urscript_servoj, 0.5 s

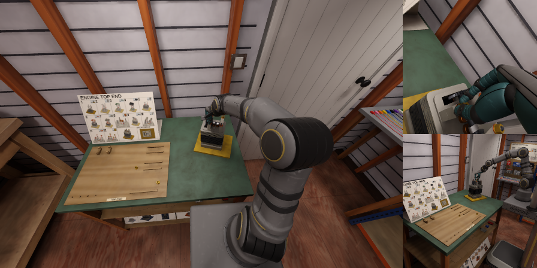R joints 19 16 29 105 -9 24 0, 542 81 229, 0 0 -100, 97 23 0, 0, tips 15 30 105, 17 45 105, 5 37 59. Torso joints 577. Base. Camera 17 155 746, 65 -4 -76, -6 -100 0
servoj([0.3260, 0.2865, 0.4995, 1.8368, -0.1636, 0.4129, 0.0067])
rq_move(255)
set_thumb([0.015, 0.030, 0.105])
set_index([0.017, 0.045, 0.105])
set_middle([0.005, 0.037, 0.059])
set_torso([0.577])
set_base([0.000, 0.000, 0.0000])

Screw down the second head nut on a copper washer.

servoj([0.3289, 0.2878, 0.4984, 1.8354, -0.1634, 0.4131, 0.0036])
rq_move(235)
set_thumb([0.014, 0.024, 0.104])
set_index([0.013, 0.052, 0.105])
set_middle([0.005, 0.037, 0.058])
set_base([0.000, 0.000, -0.0002])
